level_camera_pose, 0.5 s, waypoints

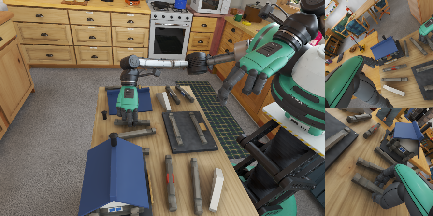R -66 513 580, 1 100 0, 8 0 -100, 15, tips 15 30 124, 24 60 125, 6 60 125, -10 40 64, -21 39 58. L 217 247 408, 0 100 0, 91 0 42, 96, tips 15 12 123, 24 -105 124, 6 -106 125, -10 -40 66, -21 -39 60. Base. Camera 1280, 6 60 80, 100 -10 0
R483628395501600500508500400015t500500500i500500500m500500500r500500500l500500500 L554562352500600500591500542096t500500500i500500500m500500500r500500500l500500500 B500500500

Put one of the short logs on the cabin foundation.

R492616392501600500508499400000t502513496i499493498m499493497r500500494l500500496 Lr500500499
